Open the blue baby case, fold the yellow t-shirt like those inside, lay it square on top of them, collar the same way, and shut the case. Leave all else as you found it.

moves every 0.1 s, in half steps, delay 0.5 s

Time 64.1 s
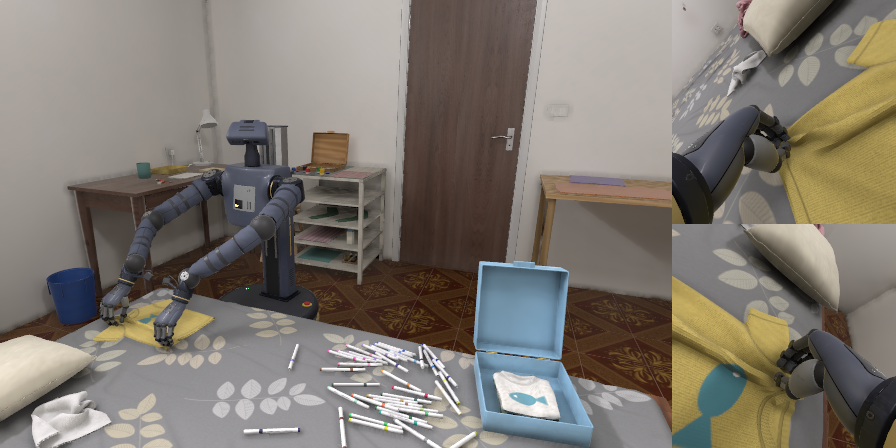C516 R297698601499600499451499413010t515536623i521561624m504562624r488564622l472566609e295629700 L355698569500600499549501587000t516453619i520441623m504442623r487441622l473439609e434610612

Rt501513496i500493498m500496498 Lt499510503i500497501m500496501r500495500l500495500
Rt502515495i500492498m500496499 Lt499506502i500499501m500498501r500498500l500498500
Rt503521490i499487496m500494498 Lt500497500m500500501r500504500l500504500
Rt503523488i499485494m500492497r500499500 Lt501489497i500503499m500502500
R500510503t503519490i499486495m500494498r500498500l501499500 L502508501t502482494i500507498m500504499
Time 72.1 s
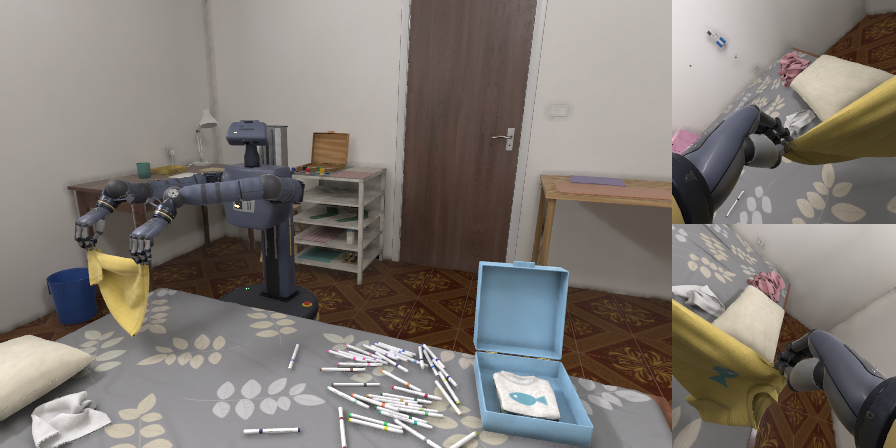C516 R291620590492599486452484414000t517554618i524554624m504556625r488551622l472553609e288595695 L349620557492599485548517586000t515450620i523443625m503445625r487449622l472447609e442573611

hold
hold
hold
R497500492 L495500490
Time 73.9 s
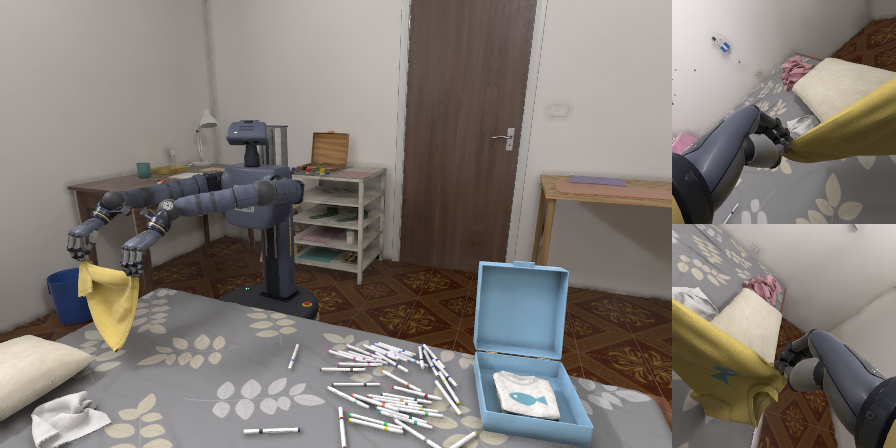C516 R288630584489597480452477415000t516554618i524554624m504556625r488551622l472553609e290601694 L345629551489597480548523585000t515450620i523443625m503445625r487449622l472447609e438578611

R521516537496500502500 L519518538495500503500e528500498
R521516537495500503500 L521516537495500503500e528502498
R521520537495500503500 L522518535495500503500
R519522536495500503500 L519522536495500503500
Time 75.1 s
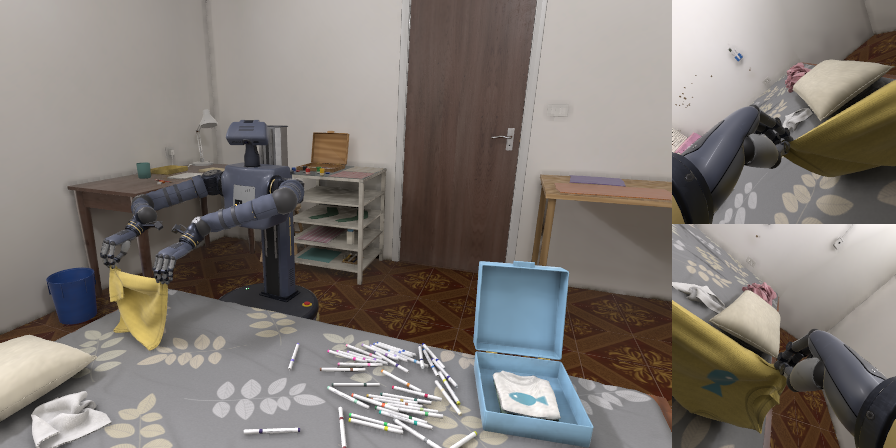C516 R300644606481592467454462420000t516554618i524554624m504556625r488551622l472553609e281613713 L358644573481592467545538581000t515450620i523443625m503446625r487449622l472447609e456585609

R516530530493500505500 L519530530492500503500
R516532530493500505500 L516530530492500503500
R516530530493500505500 L516530530493500505500e504524501
R519530530492500503500 L516532530493500505500e502524501
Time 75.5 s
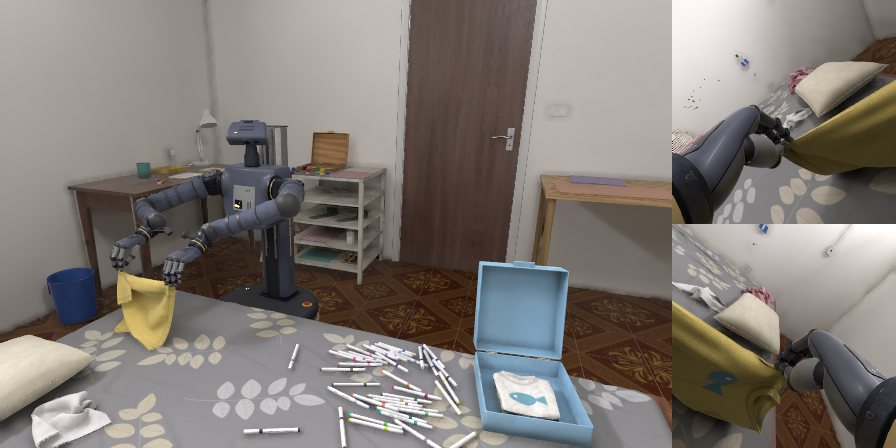C516 R304650613478590461456455422000t516554618i524554624m504556625r488551622l472553609e280618718 L361650580478590462544544578000t515450620i523443625m503446625r487449622l472447609e459590608

R519530530492500503500 L517530529492500503500e503530503
R516532530493500505500i496479490 L516532530492500503500e503532503
R515532529493500505500 L517530529493500505500e500526503
R517532529493500505500 L516530530493500505500
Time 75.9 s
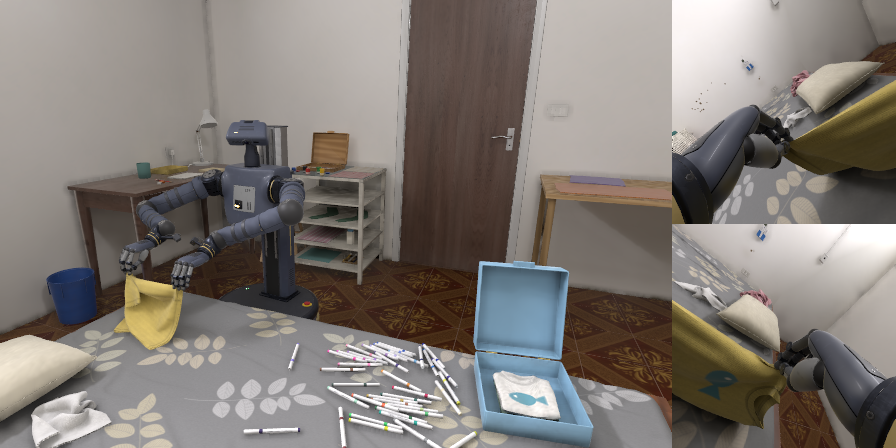C516 R307657619475586456457450425000t516554618i524554624m504556625r488551622l472553609e280623723 L365657586475587457543550576000t515450620i523443625m503446625r487449622l472447609e461596609

R517530529493500505500l500499500 L517530529492500503500
R516530527493500505500 L516534530492500503500
R515532529492500503500 L515532529493500505500
R515534529492500503500 L516532527493500505500
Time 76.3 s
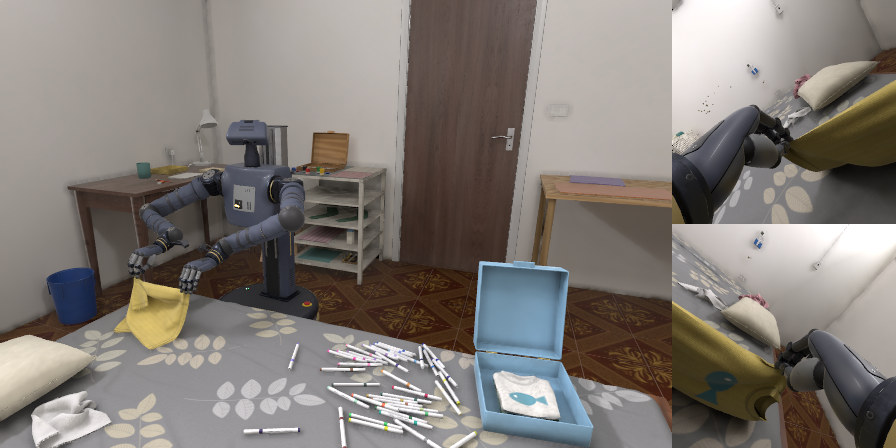C516 R311663625472583451459444428000t516554618i522556625m504556625r488551622l472553609e281627728 L369663592473583452541555572000t515450620i523443625m503446625r487449622l472447609e461602609

R516532527493500505500e508516515 L516532527493500505500e493530505
R516532527493500505500e508516512 L516534527492500503500e491530508
R516532527493500505500e509518514 L516534527492500503500
R517534529493500505500e511522515 L516532530493500505500e504544514
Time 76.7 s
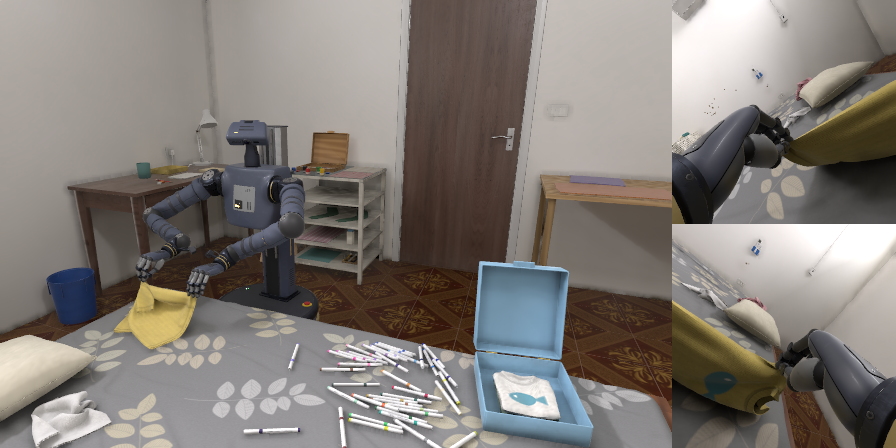C516 R314670631470579447461439431000t516554618i522556625m504556625r488551622l472552609e283633732 L372670598470579447539561569000t515450620i523443625m503446625r487449622l472447609e461609610

R517532529492500503500e511522515 L516530530493500505500e514552520
R516532527492500503500 L516532527493500505500e519556524
R515532529493500505500 L517532526492500503500e516552524
R517532529493500505500 L517532529492500503500e510546522
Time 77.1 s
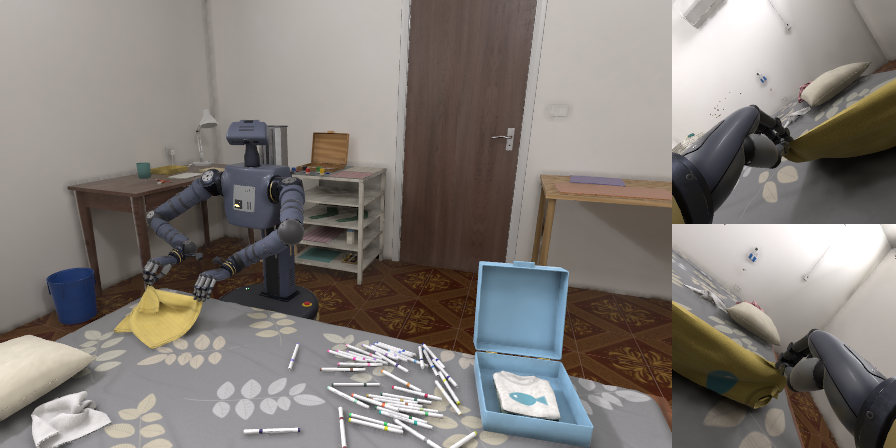C516 R317677637467575443463434435000t516554618i522556625m504556625r488551622l472552609e285637735 L375677604468575443537566566000t515450620i523443625m503446625r487449622l472447609e460616612

R517532529495500503500 L516532530493500505500e510546525
R516530527495500503500 L515532529493500505500e515546529
R515530529493500505500 L516530527493500505500e519546533
R515528529493500505500t505525484 L517526526493500505500e519540530
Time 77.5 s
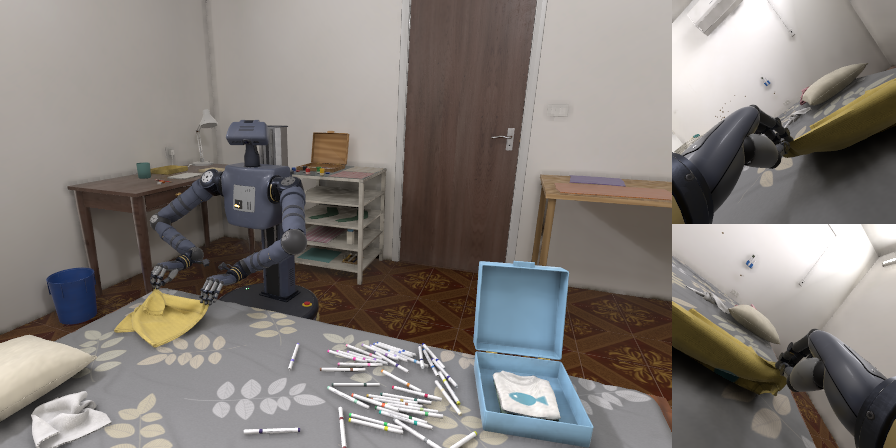C516 R321683643465571438465429439000t516554618i522556625m504556625r488551622l472552609e288641738 L379683610465571439535570562000t515450620i523443625m503446625r487449622l472447609e463627617

R514522523 L514522523495500503500e511530523
R511516518497500500500t505525483i498476488 L510516519496500502500
R508510512497500500500m501487493 L507510514
L505506507
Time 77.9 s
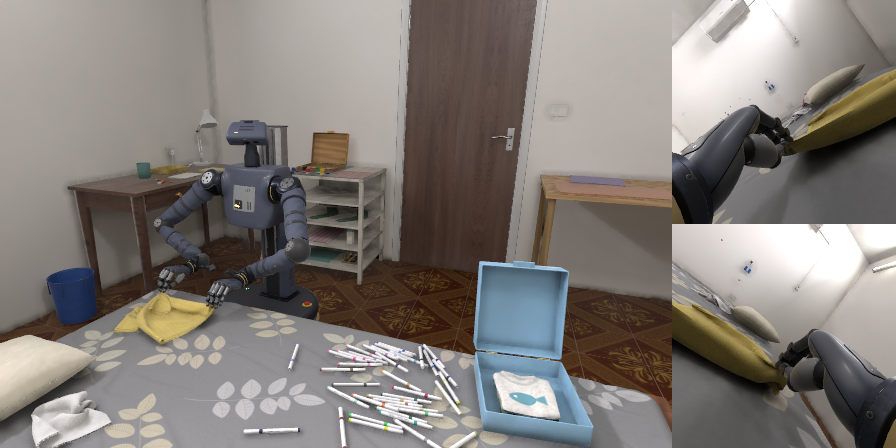C516 R324690649463567435467425442000t516554618i522556625m504556625r488551622l472552609e291645740 L382690616463567435533574558000t515450620i523443625m503446625r487449622l472447609e466637622

hold
L500500500
hold
hold
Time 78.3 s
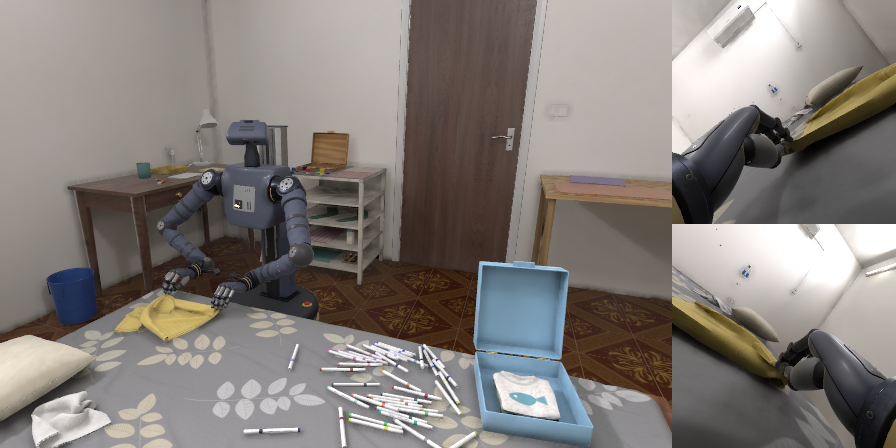C516 R327694653462564433468423444000t516555618i522556625m504556625r488551622l472552609e293648742 L384693620462564433531577556000t515450620i523443625m503446625r487449622l472447609e468642626

R499500502t504521486i498479490m501488494l500501500 L499498502t506473483i496521491m501510495r500499500
R497498503t502506496i498488495m501494497r500504500l500504500 Lt503488494i497512496m501504498r500496500l500496500
Rt500482504i499504499m501506499r500508500l500511500 L499498502t501512502i497497499m501493500r500492499l500488500
R499498502t500474506i500508500m501509500r500512500l500512500 Lt500520503i497492500m501490500r500487500l500490500
Rt500471507m502510500r500511500 L500498500t501523504i498491500m501490500r500490500l500492500
Rt500483504i500505501m501506501l500506500 Lt500514503r500493501l500495500
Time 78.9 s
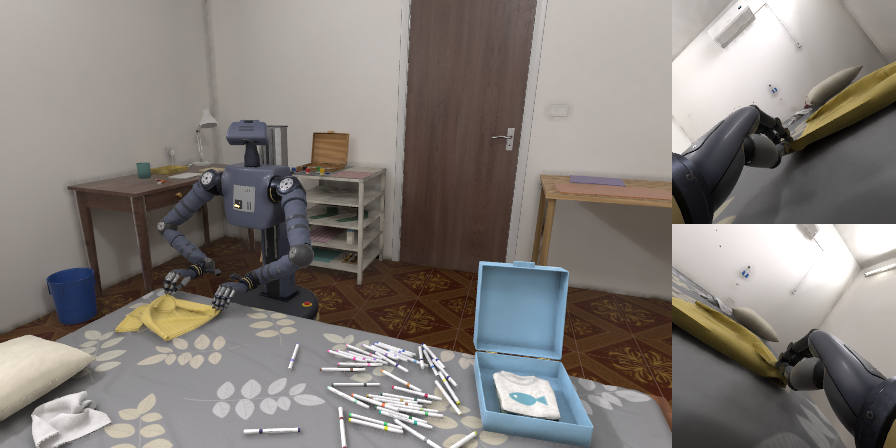C516 R327694653462564433468423444000t515555618i522556625m503556625r488551622l472552609e293648742 L385694621462564433532577556000t515450620i523443625m503445625r487449622l472447609e468642626

Rt500496501m500501501l500503500 Lt500504501i500498500m500499500r500498500
Rt500498500i500504500m500502500r500504500l500505500 Lt500503500i500497500m499497500r500495500l500494500
R500498500t500497500i500505500m500504500r500505500l500506500 L500498500t500503499i500496500m499496500r500495500l500494500
R500496500i500505500 L500496500t500503500
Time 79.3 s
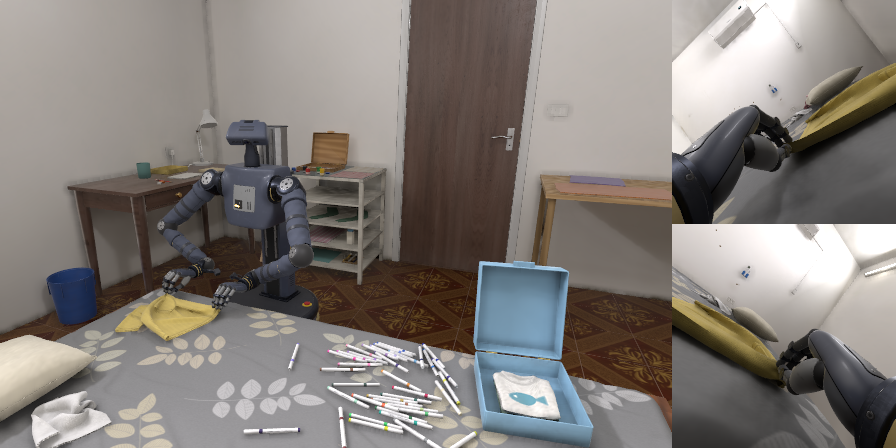C516 R326693654462564433468423444010t515537623i521561625m503562625r488561622l472563609e292648742 L384693621462564433532577556011t515464623i521439625m504438625r487439621l472437609e468642626

R500496500t500498500l500502500 Lt500502500r500498500
R500496500 L500498500
hold
R502498501 L500498503
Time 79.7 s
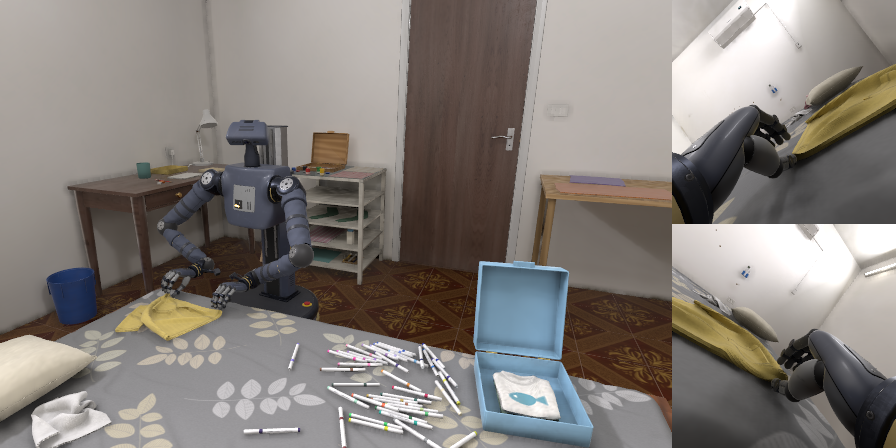C516 R326693654462564433468423444025t515527625i521566625m504566625r488567622l472569609e292648742 L384693621462564433532577556025t515474624i521433625m504433625r487433622l472431609e468642626

R505494507 L503494508501500498500
R508488512503500500500 L507488514504500498500e516502506
R511480521505500497500 L513478519504500498500e528504511
R513472525507500495500 L514472523505500497500
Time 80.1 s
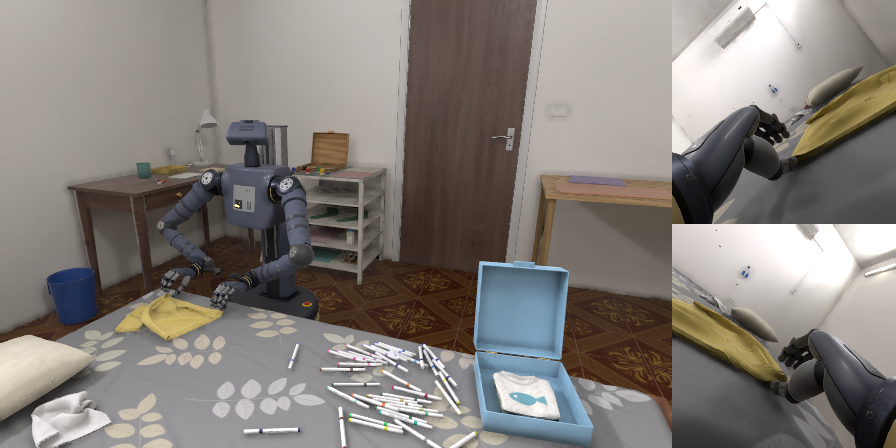C516 R326692654462564433468423444031t515524625i521570625m504570625r488570622l472572609e292647742 L384692621462564433532577556031t515476624i521431625m504430625r487430622l472427609e468642626

R511466521510498495500 L511466521508500494500
R506462511512500495500 L505460512511500494500
R500460503515500492500 L502460501515500492500
R498458496516500490500e480474493 L498460496518500492500
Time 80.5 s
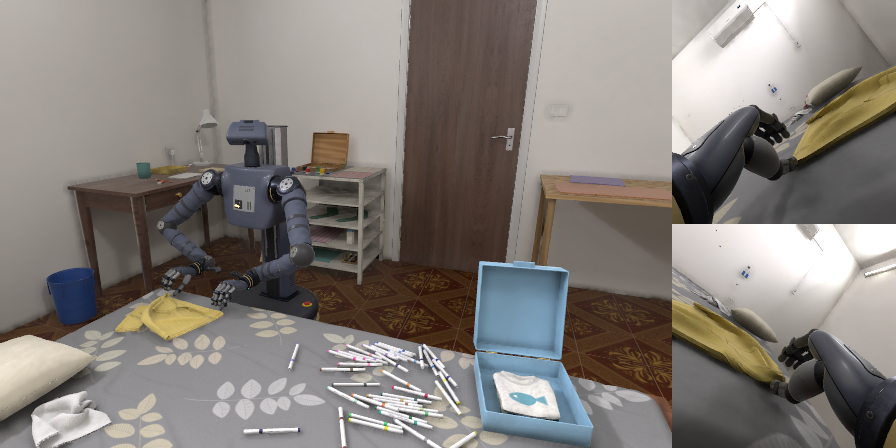C516 R327691656463565434468424443031t515524625i521570625m504570625r488570622l472572609e291647744 L385691623463566434532575557031t515476624i521431625m504430625r487430622l472427609e471642627

R495458490518500489500 L497458492518500489500
R495458490519500490500 L494458489518500489500
R495460490519500490500 L494458489519500490500e500464479
R492460488518500489500 L494458489519500490500
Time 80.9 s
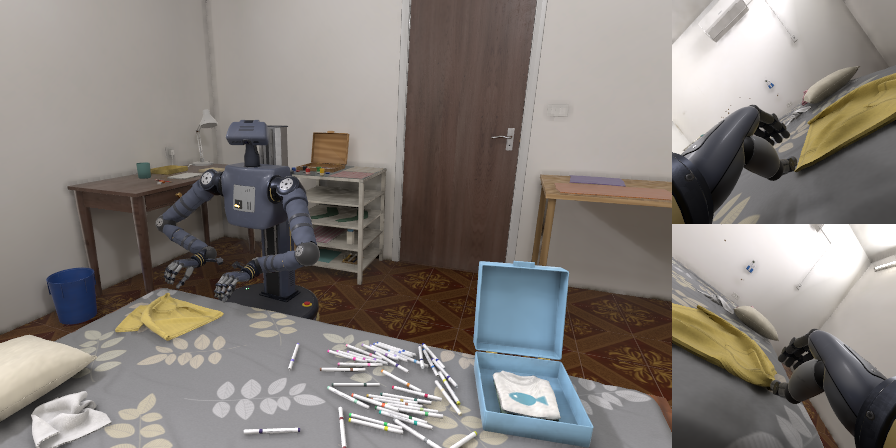C516 R330683659466572440465431437031t515524625i521570625m504570625r488570622l472572609e289643746 L388683627466572439535570563031t515476624i521431625m504430625r487430622l472427609e475639626

R492460485518500489500 L492460488518500489500
R492460485518500492500 L492462485518500489500
R492460485518500492500 L490462484518500489500
R490462484518500489500 L489462482518500492500
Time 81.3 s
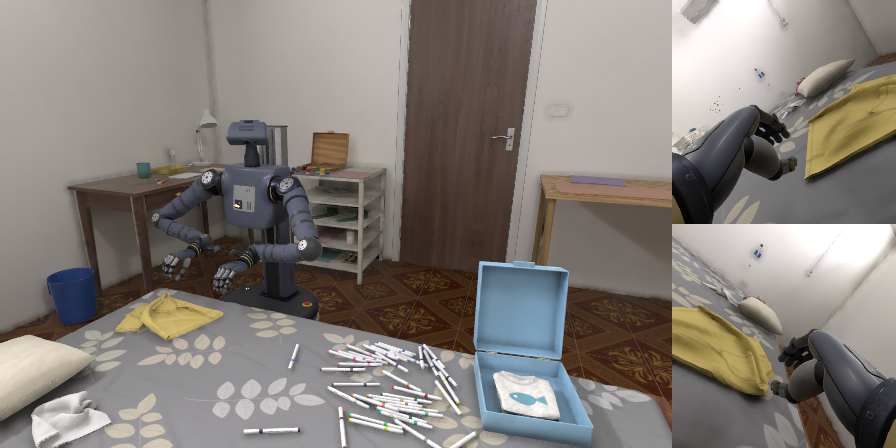C516 R329676658471581449461441429031t515524625i521570625m504570625r488570622l472572609e285639744 L387676625471581448540559570031t515476624i521431625m504430625r487430622l472427609e476634623

R489464479518500489500e485466471 L489462479516500490500
R487464475518500492500 L487464475516500490500
R484464470518500492500 L484464470518500489500e489458482
R481466467518500489500 L482466466518500489500e488458484
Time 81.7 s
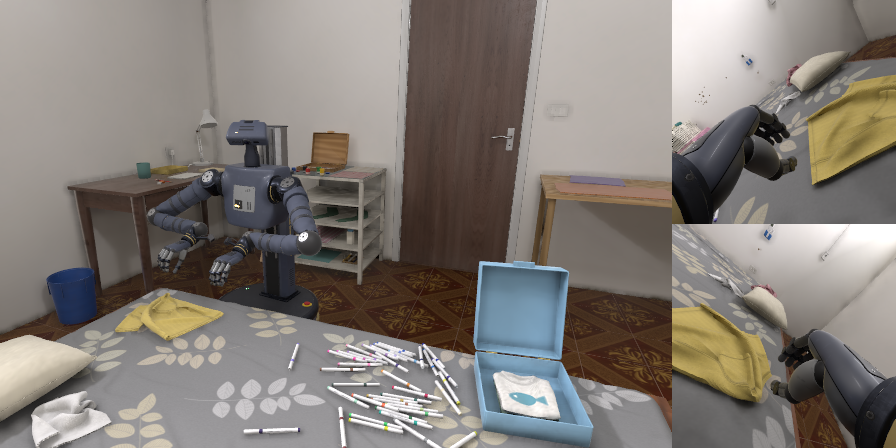C516 R327667656478590462456456422031t515524625i521570625m504570625r488570622l472572609e282632739 L386667623479590462544544578031t515476624i521431625m504430625r487430622l472427609e476625618

R479466463518500489500 L479464463516500490500e485462487
R477466459516500490500 L476466460518500492500e484466488
R474466456516500490500 L474466456518500492500e484468488
R474466456516500490500 L473468455518500492500e481468488
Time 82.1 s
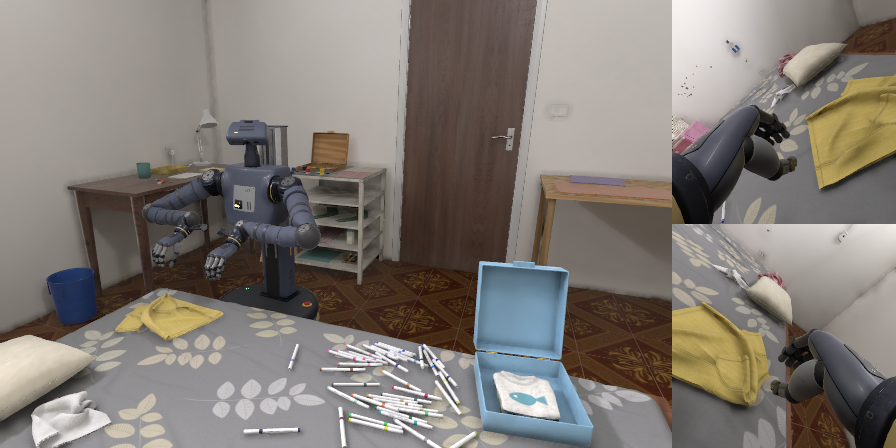C516 R325660652484595472454468417031t515524625i521570625m504570625r488570622l472572609e280627735 L383660619485595472547532583031t515476624i521431625m504430625r487430622l472427609e475619616

R476470458515500492500 L476470458515500492500e477472490
R479476460514500493500 L479474460512500492500
R482480469510500495500 L484482470510500495500
R489486479507500495500 L489488479505500497500
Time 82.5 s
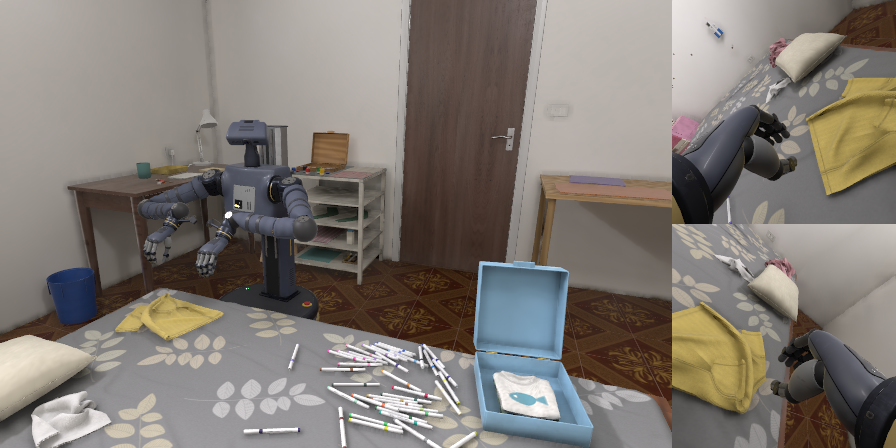C516 R321652643492599487452485414031t515524625i521570625m504570625r488570622l472572609e278619726 L379652611493599487549515586031t515476624i521431625m504430625r487430622l472427609e471609612

R495494490 L495492490504500498500
hold
L500500500
hold
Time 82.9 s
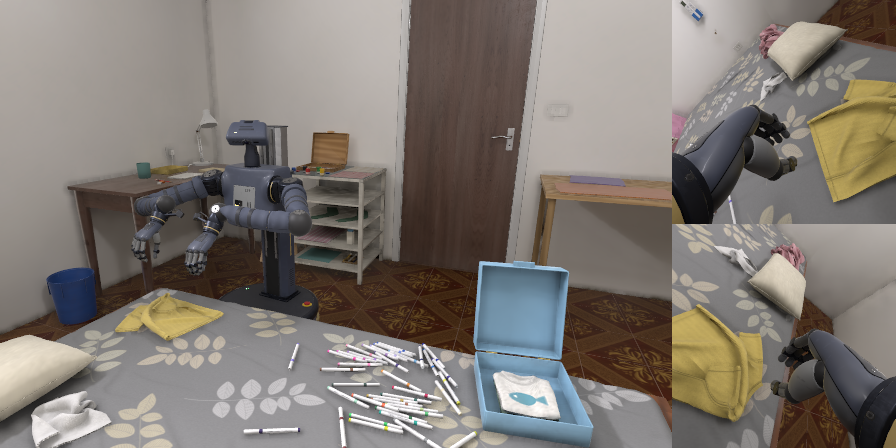C516 R316646635498600498451497413031t515524625i521570625m504570625r488570622l472572609e279615719 L374646602499600498549503587031t515476624i521431625m504430625r487430622l472427609e466604610

hold
hold
R506508500500498500500 L502510504
R511518499500494500500 L505520510498502499500
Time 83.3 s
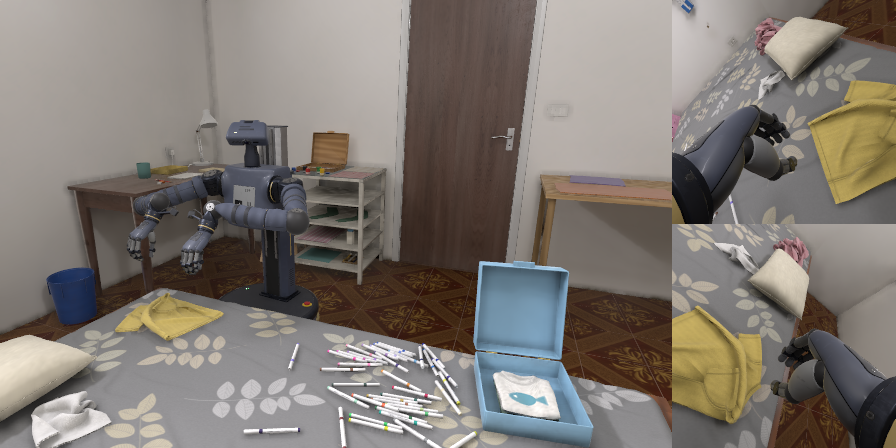C516 R315645633500600500451500413031t515524625i521570625m504570625r488570622l472572609e279615718 L373645600500600501549500587031t515476624i521431625m504430625r487430622l472427609e465604610

R520530496500490500500 L508532512498504499500
R525540496500486500500 L510542516500506500500
R530552497500482500500 L511556521500506500500
R532558496500480500500 L510560522499506502500
R531560495500480500500 L511562521500508500500
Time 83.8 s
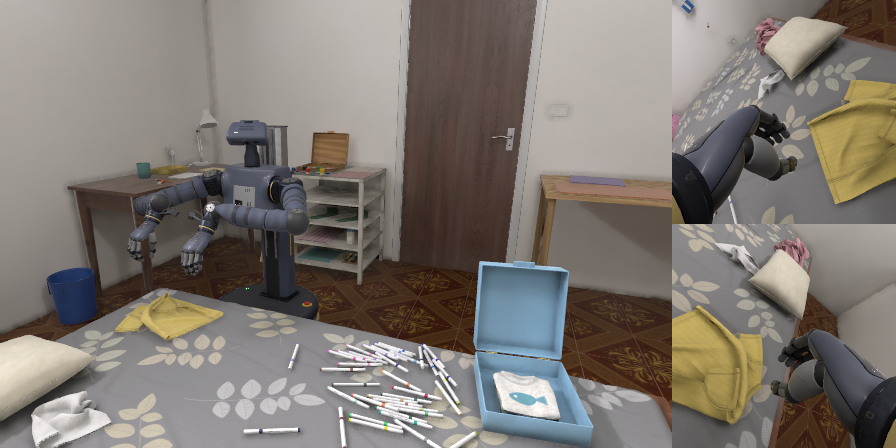C516 R316647633500600500453500412031t515524625i521570625m504570625r488570622l472572609e279616718 L373647601500600500550500587031t515476624i521431625m504430625r487430622l472427609e466605610

R528560495500480500500e506520505 L511564518500508500500e515524510
R522562496498480499500e506518508 L510566516500508500500e512524511
R520562496498482499500e506522508 L507566517500506500500e509526511
R518564497500480500500e506522508 L507566514500506500500
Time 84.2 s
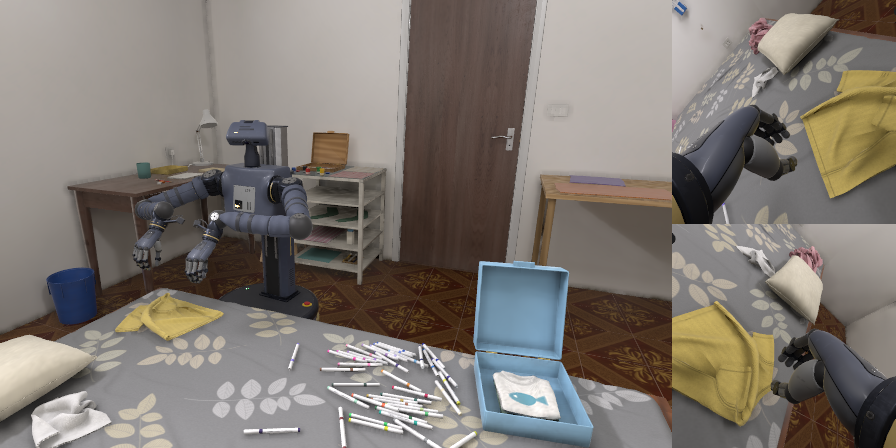C516 R322657632500600500464500407031t515524625i521570625m504570625r488570622l472572609e281621718 L375658605500600499553500585031t515476624i521431625m504430625r487430622l472427609e469610612

R514562496499480502500 L505564510500506500500
R508564497499486502500 L505564507500506500500
R508562497498490499500 L505564507
R507558498 L503560505
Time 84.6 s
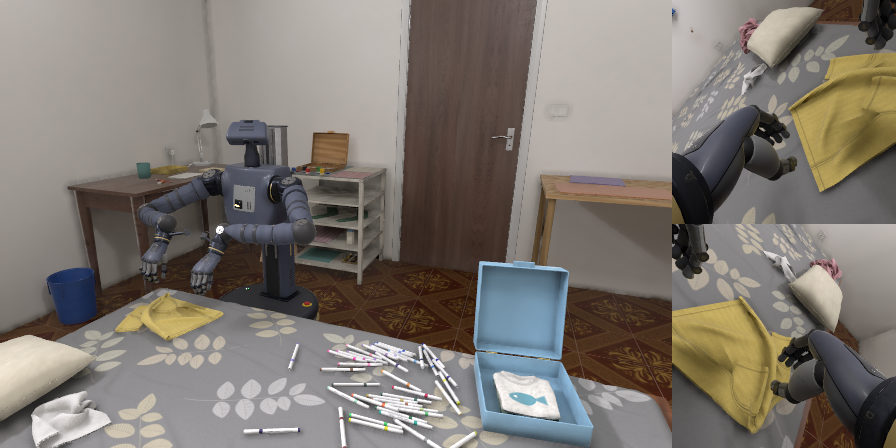C516 R328671631500600500478500402031t515524625i521570625m504570625r488570622l472572609e283626719 L377672609500600500558500581031t515476624i521431625m504430625r487430622l472427609e471616614

R504550498500496500500 L502552504499502502500
R501538498 L502538501
R501528498500498500500 L503526500e497506503
R500514500 L500514500
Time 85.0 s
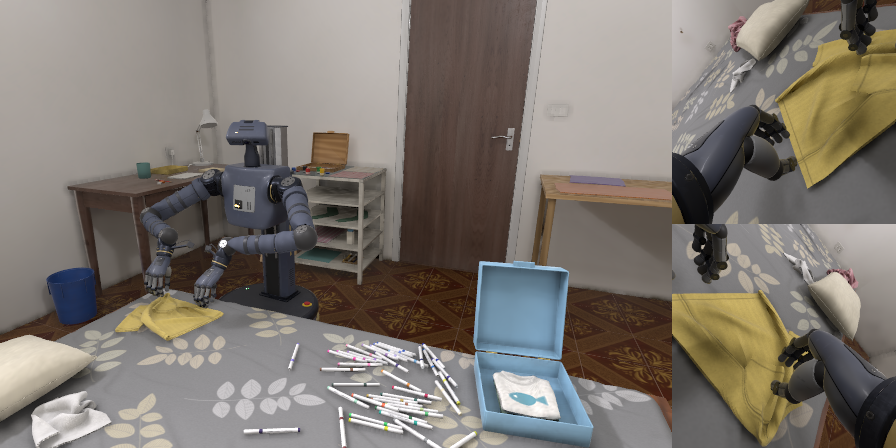C516 R330684630500600500490500401031t515524625i521570625m504570625r488570622l472572609e285631720 L378686611501600500561500579031t515476624i521431625m504430625r487430622l472427609e472623616

hold
hold
hold
R500500500
